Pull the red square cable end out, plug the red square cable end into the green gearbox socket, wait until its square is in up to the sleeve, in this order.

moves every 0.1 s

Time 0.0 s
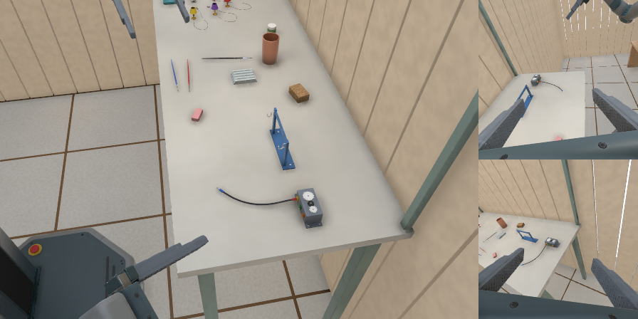C550 R501622297552554567554540426128e408645232 L456633466541543420410506457128e351628546

R499499500 L499499500
R500501504
R501505510499501500500
R504512521497502501500
R507519532495504501486
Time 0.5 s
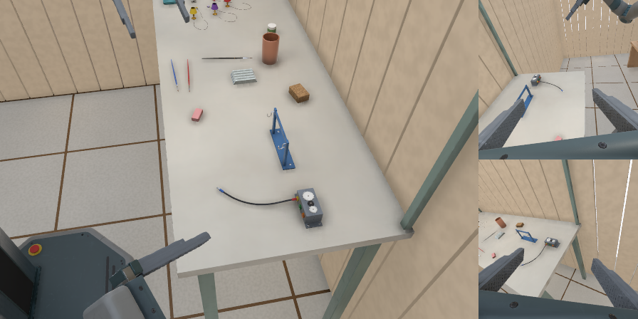C550 R501624300552554565553539425128e408645232 L456633466541543420410506457128e351628546

R510525543493505502500
R511529550492506502486e525498510
R512531554492506502500e535504519
R513533556492506502485
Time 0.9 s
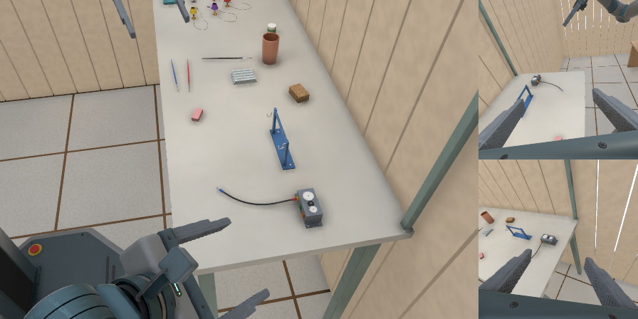C550 R505633315555561557547534418100e416644235 L456633466541543420410506457128e351628546

R513533556492506502500
R513534556491506502486
R513534556491506502500
R514534555491506502486
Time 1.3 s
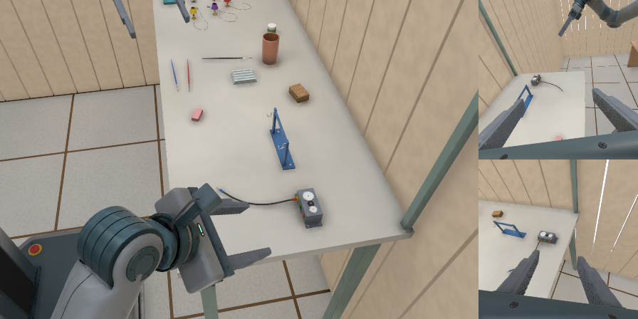C550 R510645334556568546540526412071e431649247 L456633466541543420410506457128e351628546

R514534554492506502500
R514535554492506502486
R513536553492506503500
R513537553491506503486
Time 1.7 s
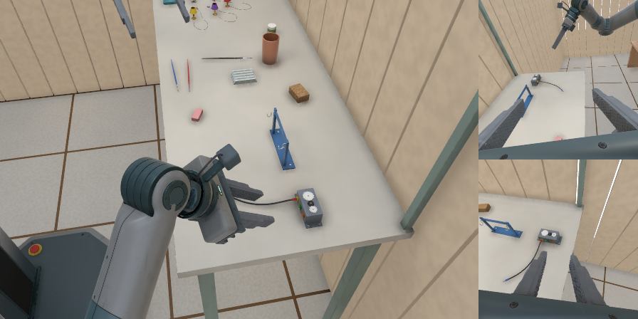C550 R515658352557574536534519408043e445657266 L456633466541543420410506457128e351628546

R514538551491507503500
R515538551491507502486
R515540549491506502500e522507555
R516542547491506502500e521502550
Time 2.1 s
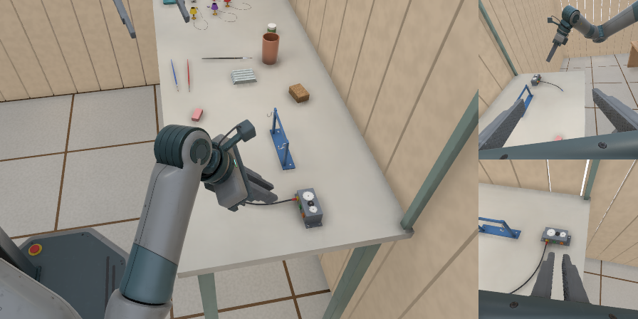C550 R521671369556579523526510404015e454661287 L456633467541543420410506457128e351628546

R515541540492506502500e519495541
R514539531493505502500e516493532
R511532520495504501500e510494522
R509524511
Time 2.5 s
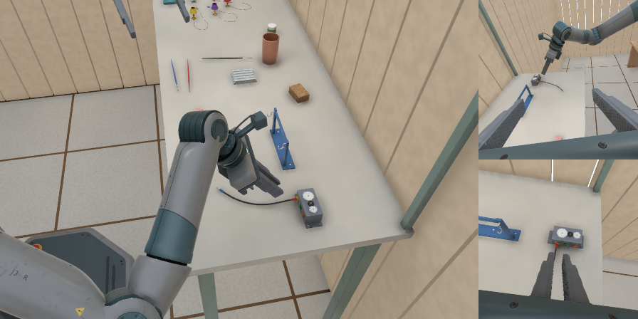C550 R526684381556582512520501402015e460659299 L456633467541543420410506457128e351628546

R505515504498502500500
R502507501
R500502500500500500500
hold
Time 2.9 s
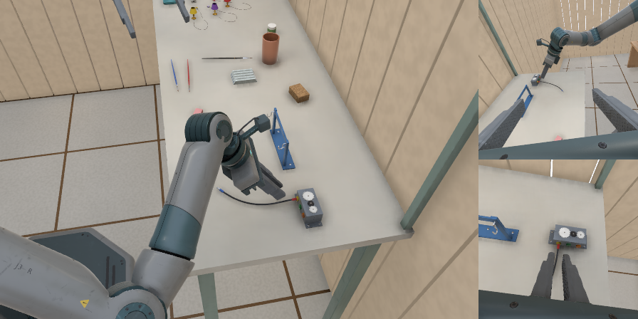C550 R527688383556582510518499402015e460660301 L456633466541543420410506457128e351628546

hold
hold
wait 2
R499498498
hold
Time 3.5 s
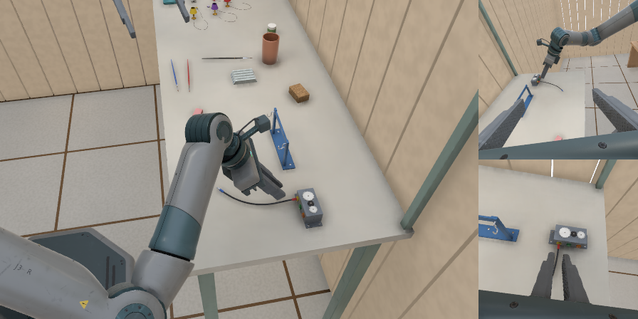C550 R527688383556582510518500402015e460660301 L456633467541543420410506457128e351628546

hold
hold
hold
R501502499
R503507500
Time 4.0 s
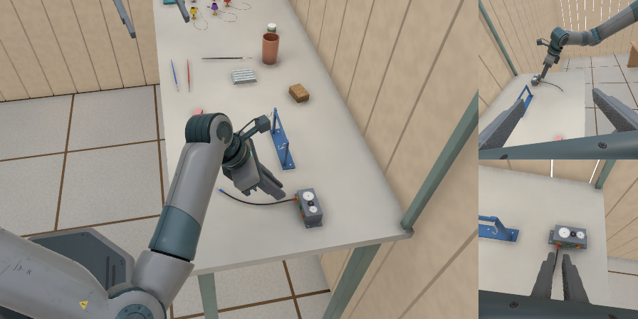C550 R528688382556582510518500402015e460660301 L456633467541543419410506457128e351628546

R507514501
R510519502
R512521502
R512520501
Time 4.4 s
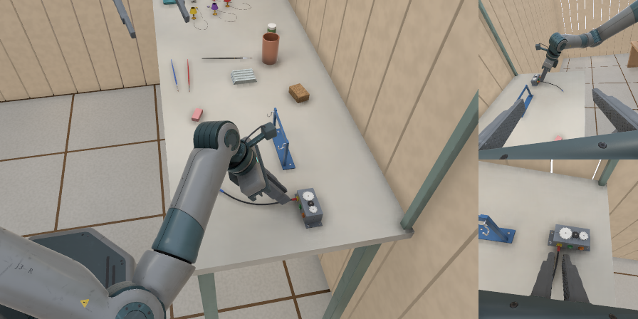C550 R531695383555583510518500402015e459661302 L456633467541543420410506457128e351628546

R511517501
R509514500
R507510500
R504507500
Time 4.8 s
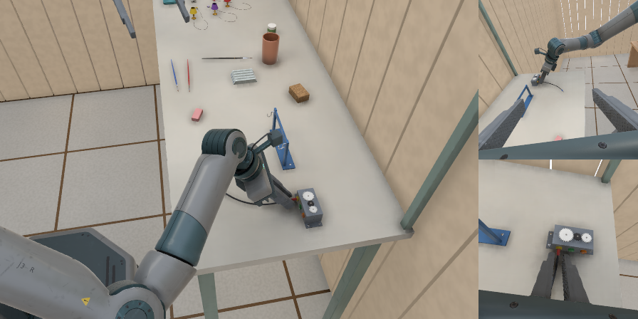C550 R534700384556583510518500402015e459663303 L456633467541543420410506457128e351628546

R502503500
hold
hold
R500499499500501500485
hold
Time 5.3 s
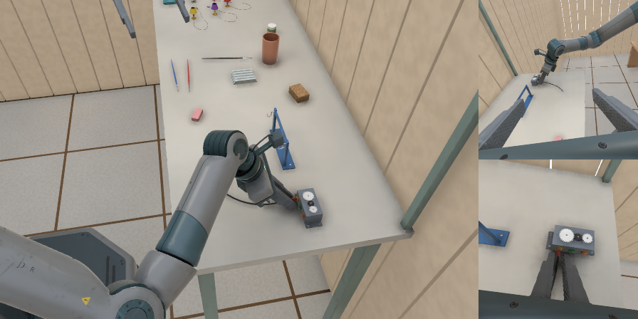C550 R535700384556582510518500402011e458663303 L456633467541543420410506457128e351628546

hold
R500499498500500500500
hold
hold
R497499498
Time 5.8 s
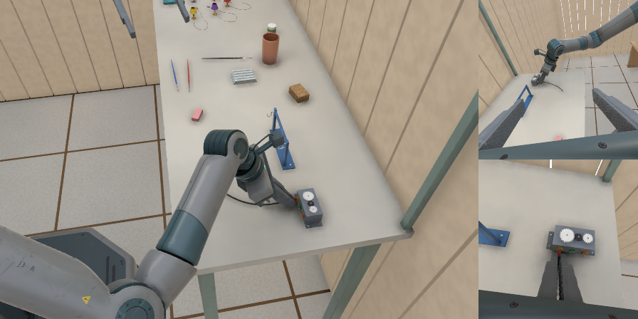C550 R535700384555583510518500402004e458663304 L456633467541543420410506457128e351628546

R495499498
R492499497
R489499497
R488499496
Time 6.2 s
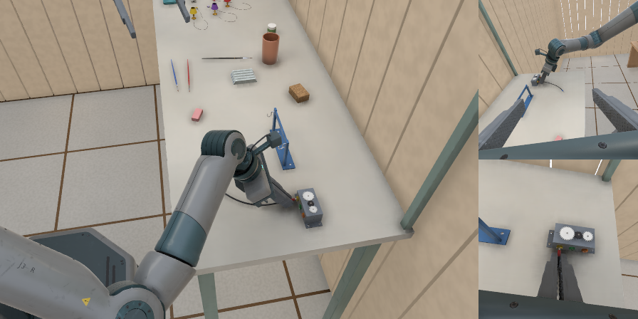C550 R533700384556583510518500402004e458663303 L456633467541543419410506457128e351628546

R489499495
R492499493
R496499490
R499499488
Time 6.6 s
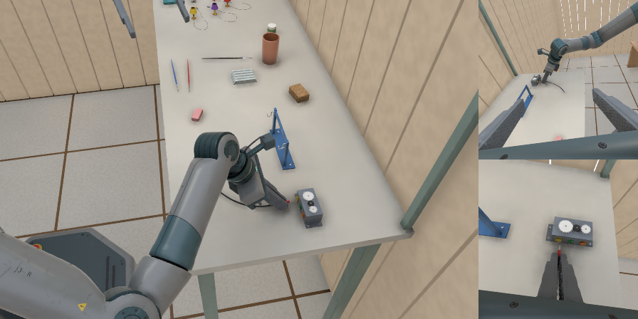C550 R530700382556583510518500402004e457664301 L456633466541543419410506457128e351628546

R501499486
R503499488
R504499490
R505499494
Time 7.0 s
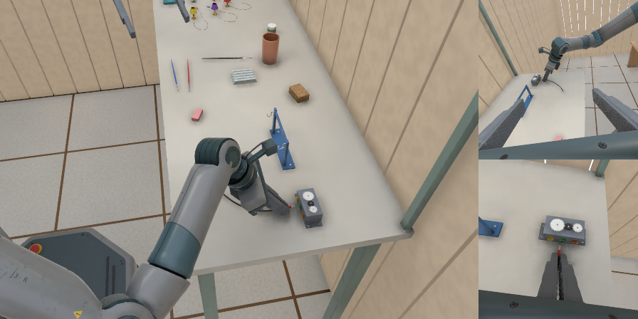C550 R531700378555583510518500402004e456664297 L456633466541543420410506457128e351628546

R504499497
hold
hold
hold
hold
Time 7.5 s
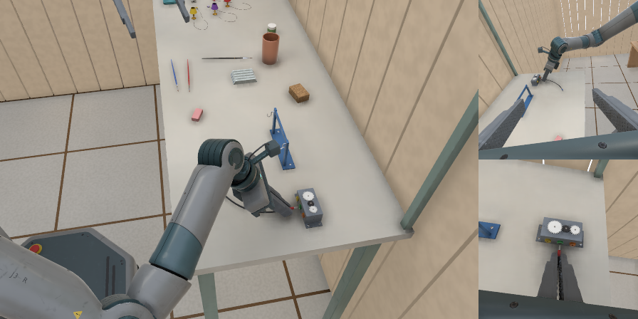C550 R532700378555583510518500402004e456663297 L456633467541543419410506457128e351628546

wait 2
R500499499
R501499499
R502499499
R503499499
R505499500
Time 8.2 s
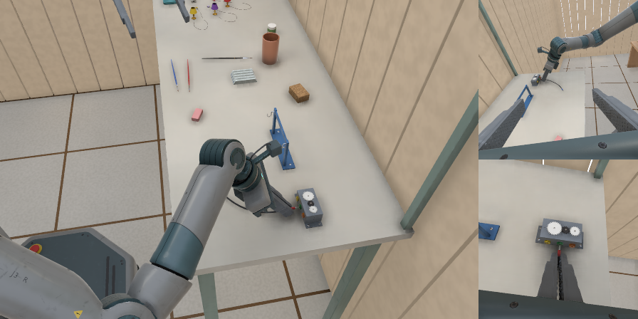C550 R533700378555583510518500402004e457663298 L456633467541543420410506457128e351628546

R506499500
R506499500
R506499500
R506499500
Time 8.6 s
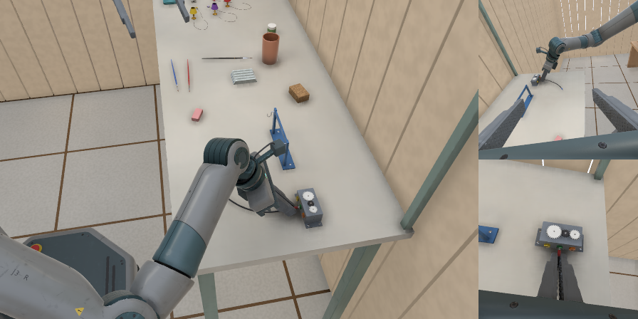C550 R535700378555583510518500402004e457662299 L456633467541543420410506457128e351628546

R505499500
hold
R502499499
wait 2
R500499499500500500500
hold
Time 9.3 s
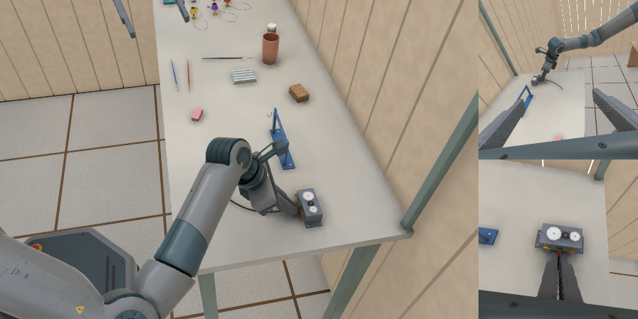C550 R536700378555583510518500402004e458662299 L456633467541543420410506457128e351628546

hold
hold
R499499499
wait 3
R499499499500500500514
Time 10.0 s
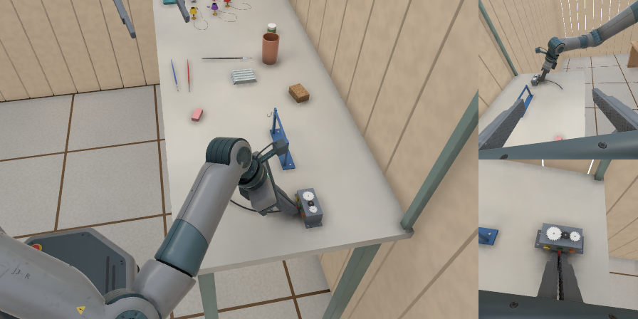C550 R536700378555583510518500402004e458662299 L456633467541543419410506457128e351628546

R499499499500500500511
hold
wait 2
R498496499
R495491498
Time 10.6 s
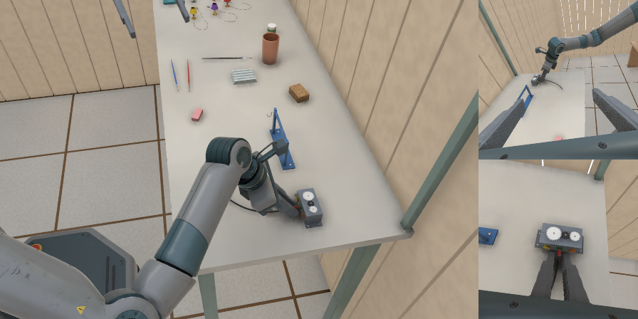C550 R536700378555583510518500402015e458662299 L456633467541543419410506457128e351628546

R489482496500500499500
R482472495500500499525
R476462494
R474455494
